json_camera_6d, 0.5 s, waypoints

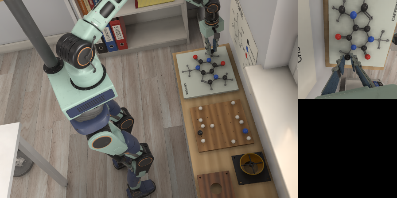R 309 -246 1573, 16 56 82, -90 43 -11, 21. Base. Camera 1260, -16 -56 -81
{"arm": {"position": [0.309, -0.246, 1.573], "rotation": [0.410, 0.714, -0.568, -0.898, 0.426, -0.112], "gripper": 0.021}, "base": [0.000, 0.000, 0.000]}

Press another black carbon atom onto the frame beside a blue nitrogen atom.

{"arm": {"position": [0.309, -0.242, 1.577], "rotation": [0.409, 0.715, -0.567, -0.898, 0.427, -0.110], "gripper": 0.000}, "base": [0.000, 0.000, 0.000]}
